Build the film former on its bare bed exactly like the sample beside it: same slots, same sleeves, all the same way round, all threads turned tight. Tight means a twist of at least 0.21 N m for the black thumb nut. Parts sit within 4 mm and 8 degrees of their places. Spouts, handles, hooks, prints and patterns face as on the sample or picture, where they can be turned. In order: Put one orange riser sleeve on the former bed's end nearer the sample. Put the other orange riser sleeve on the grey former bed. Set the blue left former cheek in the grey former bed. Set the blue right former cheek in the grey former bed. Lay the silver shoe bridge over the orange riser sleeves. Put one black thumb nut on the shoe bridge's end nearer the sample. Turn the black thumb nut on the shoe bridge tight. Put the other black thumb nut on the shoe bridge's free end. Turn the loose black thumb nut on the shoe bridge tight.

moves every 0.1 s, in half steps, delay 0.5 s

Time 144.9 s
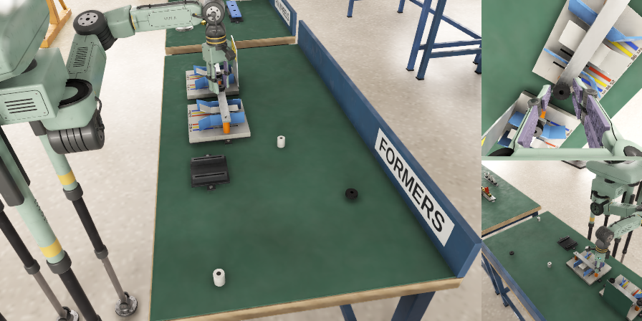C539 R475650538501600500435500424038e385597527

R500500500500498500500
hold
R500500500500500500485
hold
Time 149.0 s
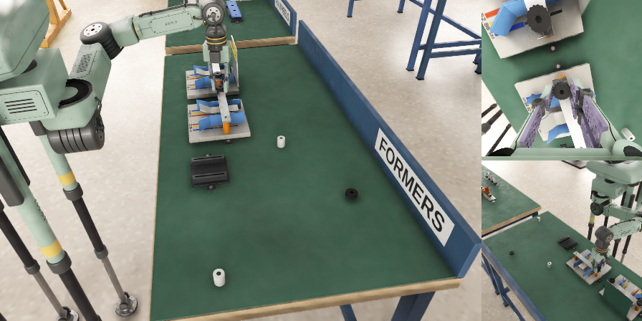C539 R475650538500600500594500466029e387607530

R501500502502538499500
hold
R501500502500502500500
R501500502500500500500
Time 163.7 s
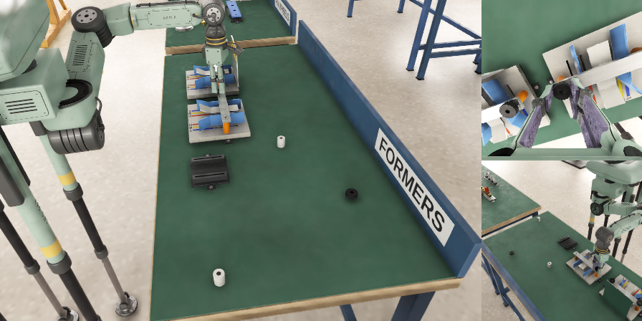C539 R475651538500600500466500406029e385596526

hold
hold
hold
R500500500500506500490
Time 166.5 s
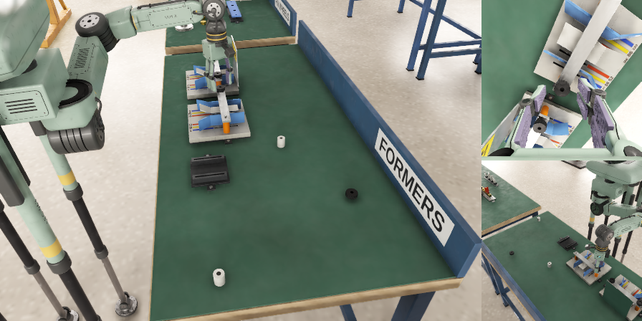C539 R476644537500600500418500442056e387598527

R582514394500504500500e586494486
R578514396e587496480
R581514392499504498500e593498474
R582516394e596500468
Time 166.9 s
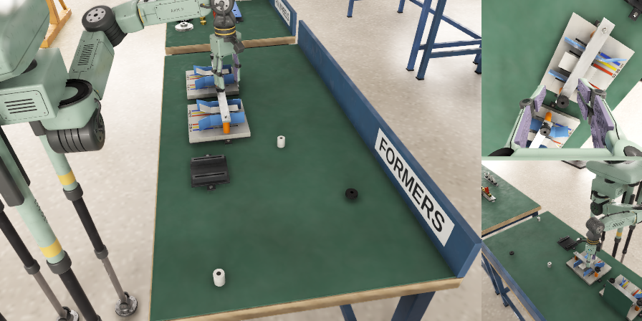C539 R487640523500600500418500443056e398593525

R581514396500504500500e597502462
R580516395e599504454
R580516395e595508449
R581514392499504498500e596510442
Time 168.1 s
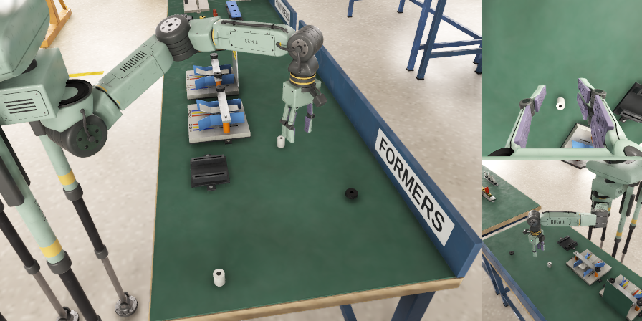C539 R537649459499600500414499449056e456596497

R561526424501504497500
R544528446
R529526467
R514518489
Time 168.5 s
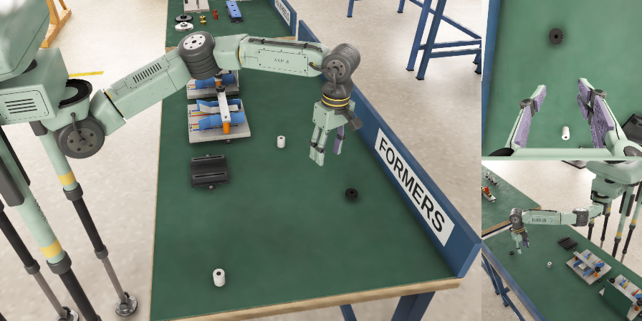C539 R551652440499600501413499450056e468600481

R505510497
hold
R501502502
hold
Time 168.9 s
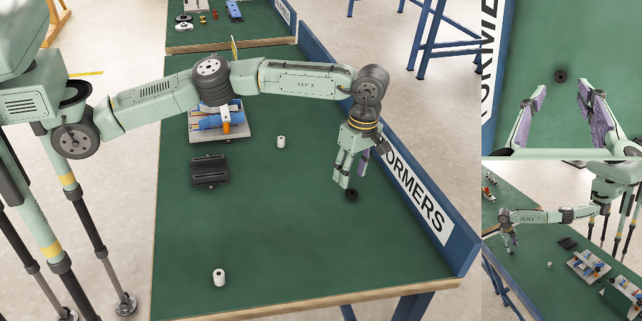C539 R562657425499600501412499452056e478606458

R500500500
hold
hold
R500504500500500500488
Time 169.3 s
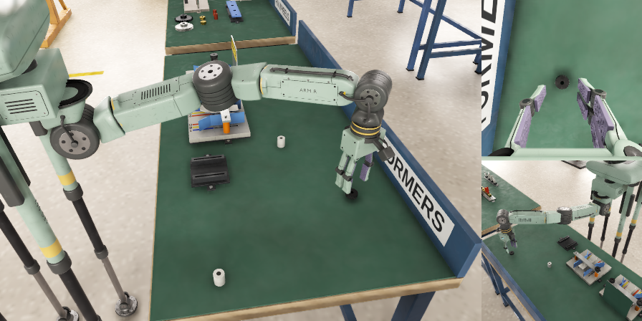C539 R563659424500600501412500452056e479608455

R500510500
R501524497498500501500
R500536496
R501540497
R500536500
R500524500
R500514500
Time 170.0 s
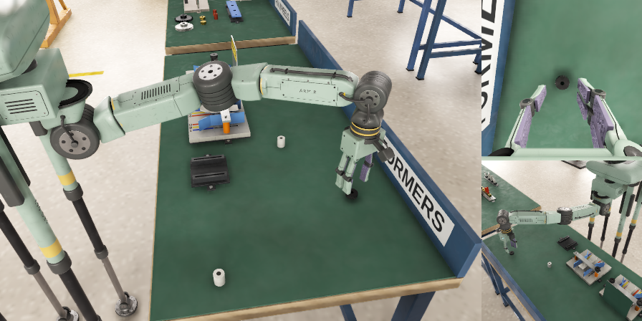C539 R563660424500600500412500452049e479609456

R500506500
hold
hold
hold
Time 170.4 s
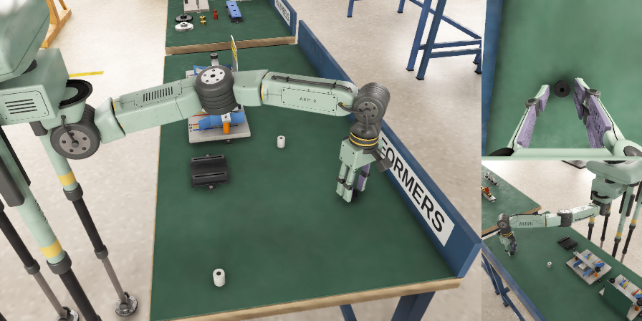C539 R563668424499600500412499452044e480613457

R500500500500500500479
hold
hold
hold
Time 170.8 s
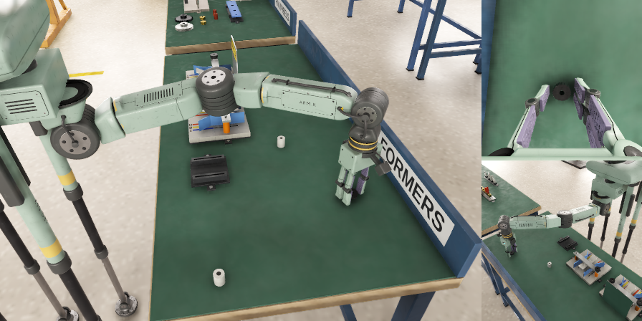C539 R563669424499600500412499452044e480613457

hold
hold
R500496500
R500490500
R498474501
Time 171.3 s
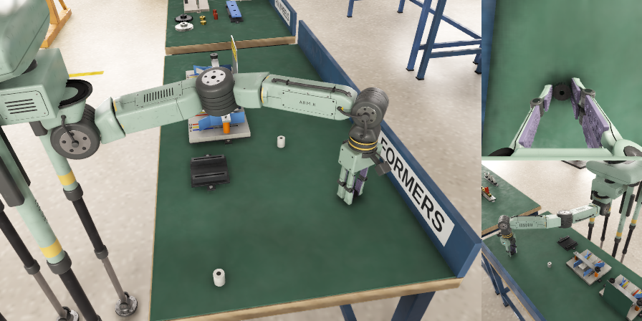C539 R563669424499600500412499452029e480613457

R497454502e495472496
R488440510500498500500
R476436522500496500500
R457446541500494500500
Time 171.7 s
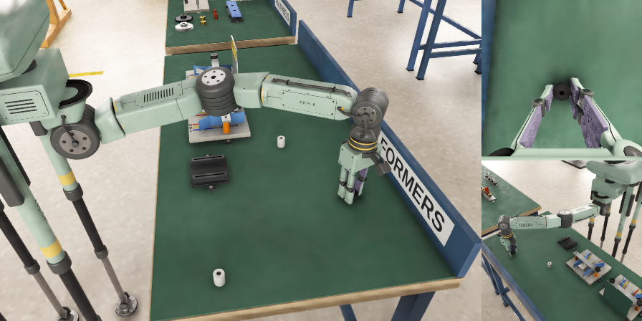C539 R563669424499600500412499452029e480613457

R436460560500492500500e458458605
R418472573500490500500e442458622
R407480581499488503500e429462623
R404482584499486503500e423468613
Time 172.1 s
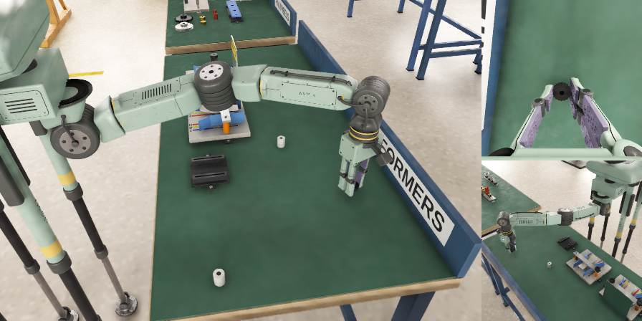C539 R562661424500600500412500452029e479608458

R403484585499486503500e416470603
R404484584499488503500e412476593
R404484584499488503500e409478584
R404484584499488503500e402478577
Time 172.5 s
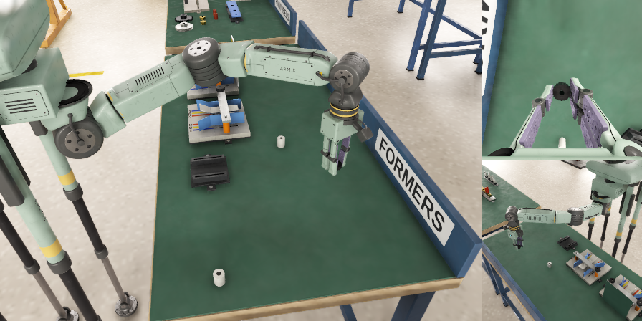C539 R548651437501600500416501446029e466598483

R403484585499486503500e396484571
R404484584499486503500e403512571
R404484584499488503500e400520566
R404484587499488503500e392512557
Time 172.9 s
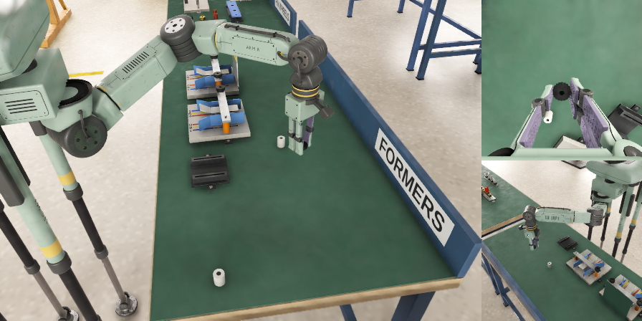C539 R528648454501600500421501439029e448592503

R407486585501488502500e389500542
R413488579501488502500e393502533
R418494573501490502500e402506524
R437504557499492503500e424510518
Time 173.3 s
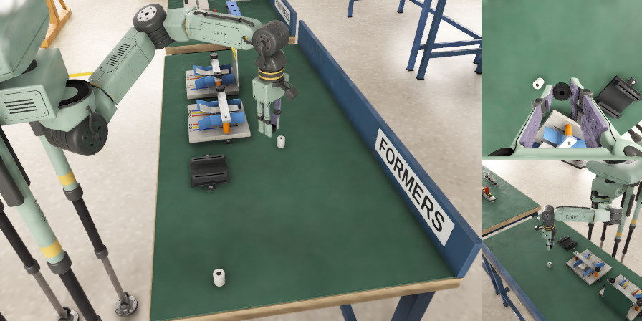C539 R509645471501600500427501432029e427592517

R455514541498494501500
R473522524500496500500
R489524512
R497520502
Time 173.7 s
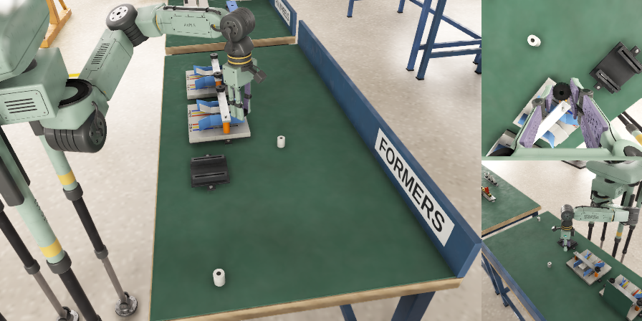C539 R490642487501600500433501426029e405593524

R500512500
hold
hold
hold
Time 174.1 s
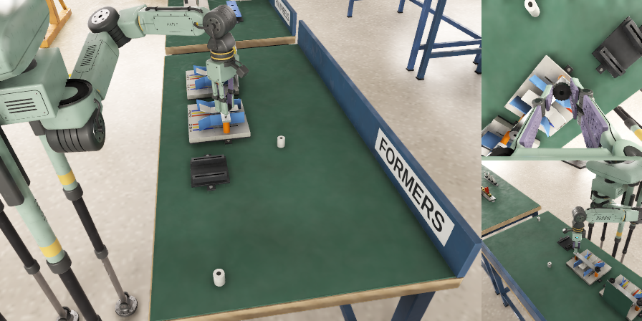C539 R481645495501600500436501423029e397596526

hold
R500502500
R500506500
R500508500
R500508500
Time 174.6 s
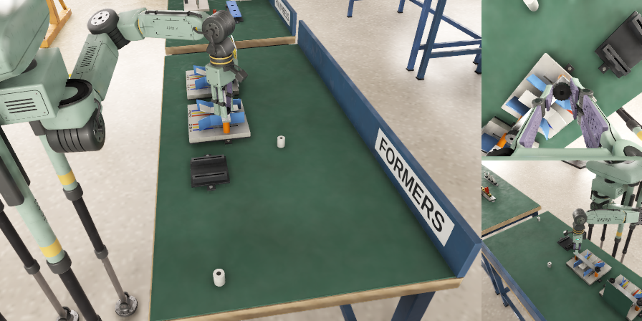C539 R481647495501600500436501423029e397596527

R500506500
R499506498
R499506498
R500508500
hold
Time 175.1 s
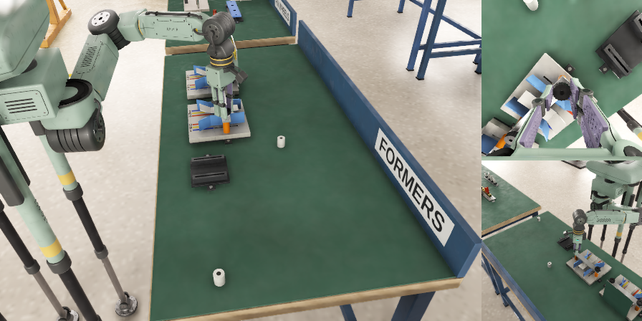C539 R481649495501600500436501423029e397597527

hold
R500502500498524501500
R500502500500550500500
R502502499500580500500e508530509
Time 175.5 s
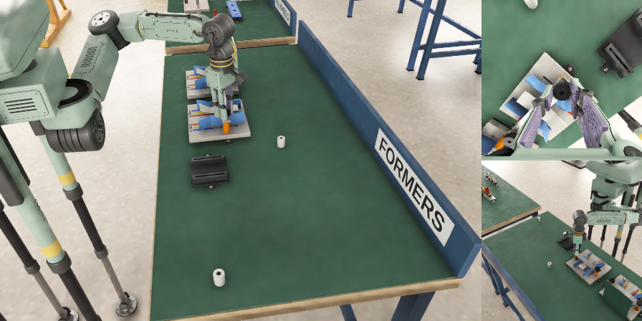C539 R481650495500600501436501423029e397598527

R502502499498600501500
R502502499500608500500e513536509
R502502499500610500500e507528507
R502502499498610501500e501504502
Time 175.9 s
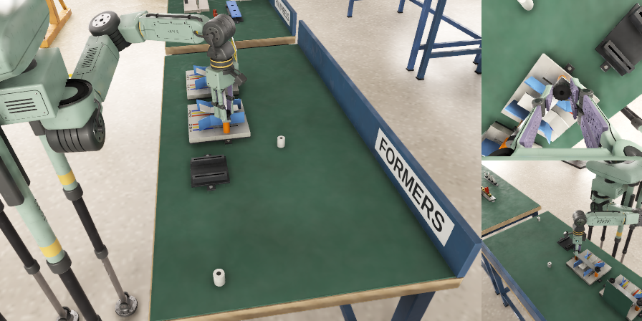C539 R481650495500600500425501434029e397600528

R502502499498614501500e503504501
R502502499500610500500e501492497
R502502499500614500500e502498499
R502502499500610500500e503504501
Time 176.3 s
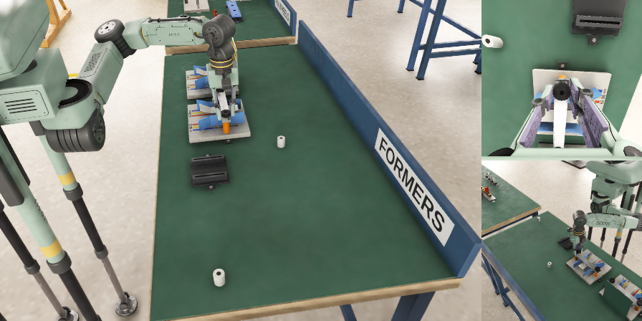C539 R481650495500600500400500490029e399605529

R502502499500612500500e504502500
R502502499500612500500e503504501
R502502499500612500500e499492498
R502502499500612500500e502498499
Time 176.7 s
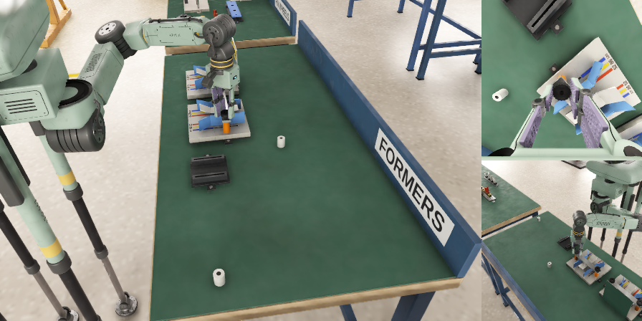C539 R481650495500600500429500571029e399605529

R502502499500610500500e504508502
R502502499500612500500e500498500
R502502499500612500500e503502501
R501502497500612500500e499492498
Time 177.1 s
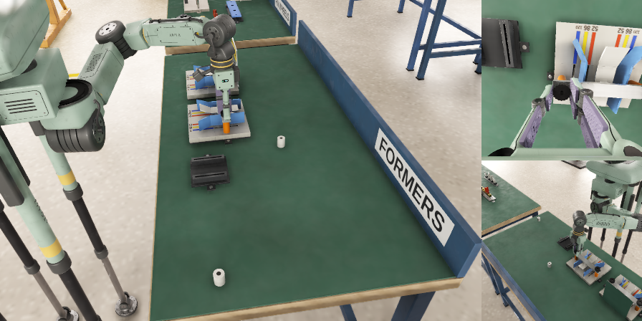C539 R481650495500600500491500600029e399606529

R502502499500612500500e500500500
R501502497500612500500e501506502
R502502499500612500500e500500500
R501502497500612500500e501504502
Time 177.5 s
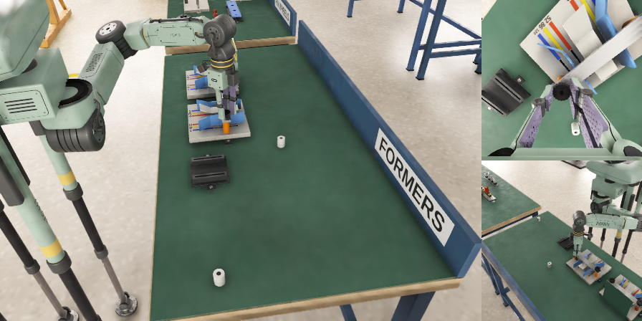C539 R481650495500600500570500571029e399606529

R501502497500612500500e498500501
R502502499500612500500e498502501
R502500499500612500500e498502501
R502500499500610500500e497496499
